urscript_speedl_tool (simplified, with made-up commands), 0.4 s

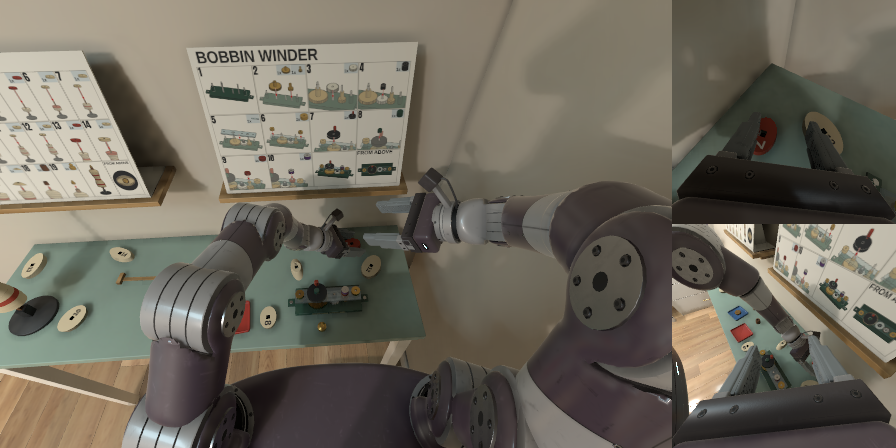R 82 430 354, -75 52 41, 38 -18 91, 67. L 59 741 525, 73 60 33, 40 0 -91, 63. Base. Camera 795, 0 77 63, 100 0 0

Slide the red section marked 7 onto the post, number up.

right: speedl(in_tool([0.000, 0.000, 0.000, 0.00, 0.00, 0.00]), a=5)
right: rq_move(74)
left: speedl(in_tool([-0.016, -0.079, 0.005, -0.05, 0.00, 0.02]), a=5)
left: rq_move(84)
set_base([0.000, 0.000, 0.000])
